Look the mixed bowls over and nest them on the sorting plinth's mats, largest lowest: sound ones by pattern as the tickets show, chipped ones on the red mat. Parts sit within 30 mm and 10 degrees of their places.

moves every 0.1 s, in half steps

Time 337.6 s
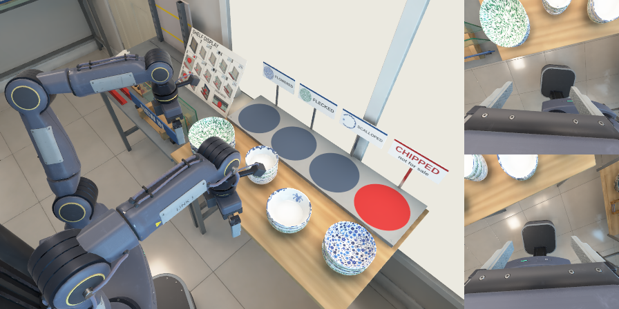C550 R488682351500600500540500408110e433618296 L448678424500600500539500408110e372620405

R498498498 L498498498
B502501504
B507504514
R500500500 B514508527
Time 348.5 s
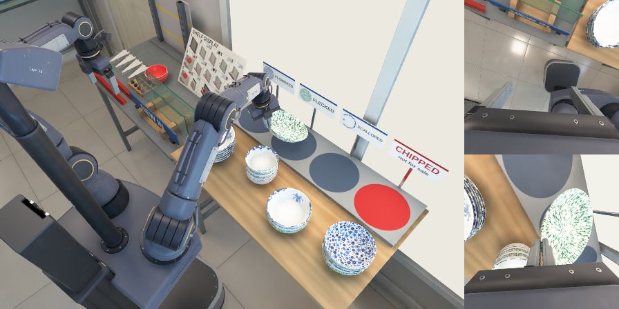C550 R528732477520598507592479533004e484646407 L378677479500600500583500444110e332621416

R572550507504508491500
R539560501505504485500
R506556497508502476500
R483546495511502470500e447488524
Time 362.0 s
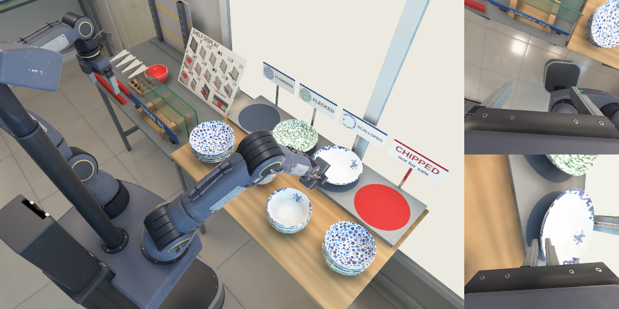C550 R574755428542582538562443554012e510647372 L379677479500600500583500444110e332621416

R479460484e480468477
R464436482e462450470
R446422483498500500500
R425428491498500502500
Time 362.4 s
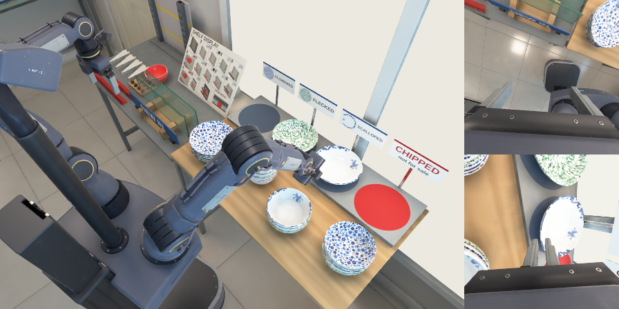C550 R564741425542582538562443554012e502637367 L379677479500600500583500444110e332621416

R409442500498500502500
R400462510496500503500
R393474517496500503500
R390486522497500505500
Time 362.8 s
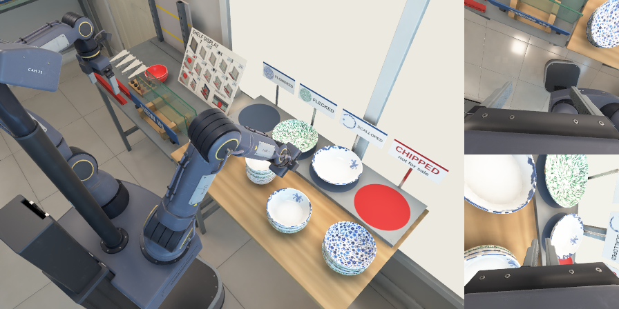C550 R543733427541584536563445555012e485626369 L379677479500600500583500444110e332621416

R391492524
R393498526496500503500
R393500526496500503500
R391500526497500505500
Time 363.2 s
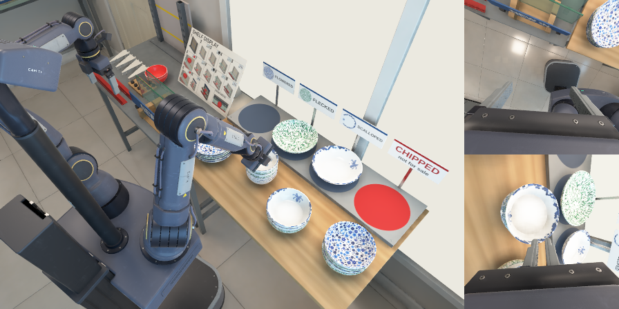C550 R519733433539585535564448556012e467621377 L379677479500600500583500444110e332621416

R393498526497500505500
R395500525496500503500
R393500526496500503500
R391500526497500505500
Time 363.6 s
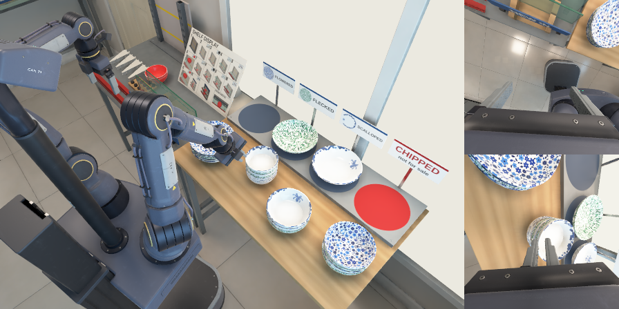C550 R496733439537587532566451557012e448620381 L378677479500600500583500444110e332621416

R395500525497500505500
R393500526
R395498525496500503500
R393498526497500505500
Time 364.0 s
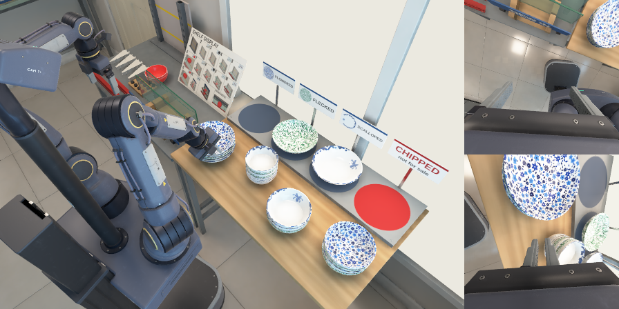C550 R476733445535589530567453558012e432621381 L378677479500600500583500444110e332621416

R395500525497498505500e436514497
R393502526e435518498
R393504526498500502500e443520498
R395508525499500504500e447522501
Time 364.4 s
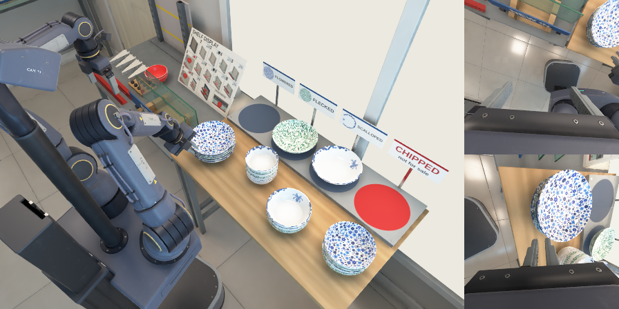C550 R449734451533590529568456559012e418625381 L378677479500600500583500444110e332621416

R403512524499500504500
R428520517498500502500
R457522510
R482514503
